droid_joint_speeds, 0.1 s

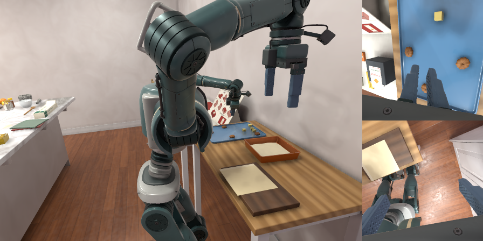R joints 6 136 28 106 -35 102 -148, 295 -293 432, 0 0 -100, 0 -100 0, 110. L joints 114 76 -115 117 -109 101 33, 391 446 154, 5 47 -88, -10 -88 -47, 14. Torso joints 437. Base. Camera 32 -796 563, 3 94 -33, 100 -5 -5

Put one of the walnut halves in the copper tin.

[-0.03, 0.04, 0.02, -0.01, 0.02, -0.01, 0.01, 0.00, -0.01, 0.00, -0.01, -0.03, -0.01, -0.03, -0.03, 0.87, 0.000, -0.003, -0.003, -0.01]
